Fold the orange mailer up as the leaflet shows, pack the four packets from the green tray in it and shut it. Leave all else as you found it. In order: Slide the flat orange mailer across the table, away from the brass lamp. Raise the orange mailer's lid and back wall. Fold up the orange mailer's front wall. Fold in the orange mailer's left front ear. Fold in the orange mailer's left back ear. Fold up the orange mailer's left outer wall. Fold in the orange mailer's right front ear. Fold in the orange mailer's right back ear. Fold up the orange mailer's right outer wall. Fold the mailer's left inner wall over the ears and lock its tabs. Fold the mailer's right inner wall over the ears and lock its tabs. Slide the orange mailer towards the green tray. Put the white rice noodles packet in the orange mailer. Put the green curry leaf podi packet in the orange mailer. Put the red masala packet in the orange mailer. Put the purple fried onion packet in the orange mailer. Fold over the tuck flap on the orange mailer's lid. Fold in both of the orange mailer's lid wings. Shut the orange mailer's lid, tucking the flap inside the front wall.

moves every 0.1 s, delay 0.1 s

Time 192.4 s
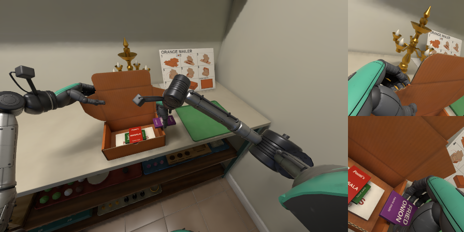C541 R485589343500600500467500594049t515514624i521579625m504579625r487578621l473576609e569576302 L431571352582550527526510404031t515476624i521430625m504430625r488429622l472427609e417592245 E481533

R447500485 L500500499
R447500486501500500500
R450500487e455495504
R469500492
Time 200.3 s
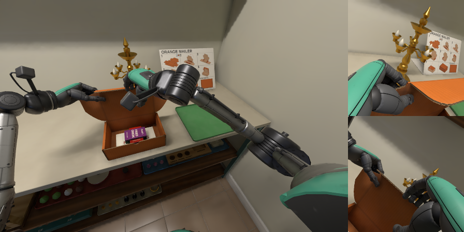C541 R473555342460582540448444564049t515516624i521579625m504581625r488579621l473581610e580574299 L431571353582549528525511404000t515459624i520446625m501449625r488452622l473451609e416592245 E481533

R527501521502506506500t499499501i500498501m500497501r500498500l500499500
R523502519502506505500t500505499i500496500
R523503520502506505500t499496500i500501500m500499501
R530504527502508507500t500497500 Lt499472486m504512493r501506497
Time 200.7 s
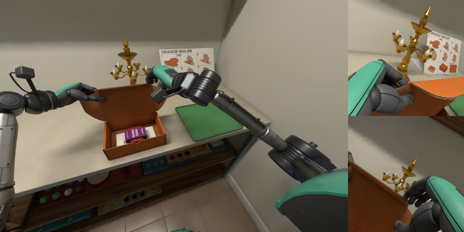C541 R485555351457577547460437567038t515522624i521574625m504577625r488577621l472579609e590574293 L430571353582549528525511404000t515459624i520446625m501449625r488452622l473451609e416592245 E481533

R536505534503510509500
R529510540504510509500
R517516543504510508500e493515492
R504519544503510507500e478521499 L500504500
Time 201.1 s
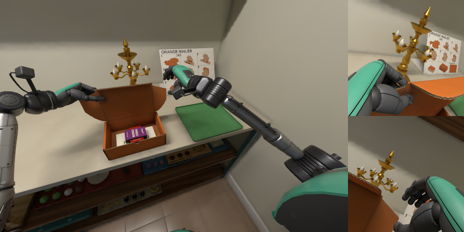C541 R498558367455569557478430568043t515518624i521576625m504576625r488577621l472579609e593578286 L430571353582550528526511404000t515459624i520446625m501450625r487452622l473451609e416592245 E481533

R496520542503510506500e469524502
R488518530503508505500
R483514515502506503500
R486507497501503502500
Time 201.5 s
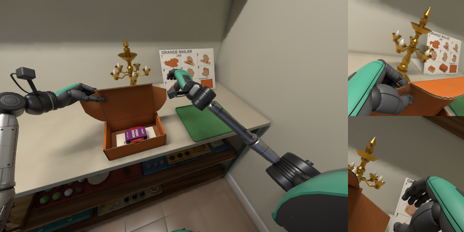C541 R495566383457563565493426567043t515518624i521577625m504576625r488577621l472579609e581587287 L431571353582550528526511404000t515459624i520446625m501450625r487452622l473451609e416592245 E481533

R492501484
R495499477
R493499476 Lt498472486m504513492
R488499477499500500500t506498501
